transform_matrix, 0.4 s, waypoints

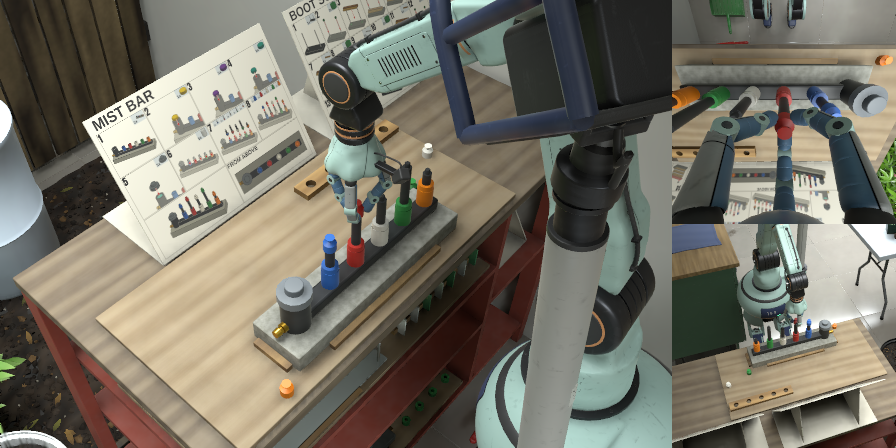R 372 25 210, -6 1 -100, 49 87 -2, 17, tips 0 -16 145, 15 8 146, -13 8 146. Base. Camera -176 682 1082, 46 -51 -73, -74 -67 0
matrix: -0.867 0.494 -0.065 0.372 0.494 0.869 0.011 0.025 0.062 -0.022 -0.998 0.210; gripper: 0.017; thumb: 0.000 -0.016 0.145; index: 0.015 0.008 0.146; middle: -0.013 0.008 0.146
base: 0.000 0.000 0.000

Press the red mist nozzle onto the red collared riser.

matrix: -0.867 0.493 -0.064 0.372 0.494 0.869 0.010 0.025 0.060 -0.023 -0.998 0.210; gripper: 0.022; thumb: 0.000 -0.020 0.146; index: 0.018 0.009 0.146; middle: -0.016 0.010 0.146
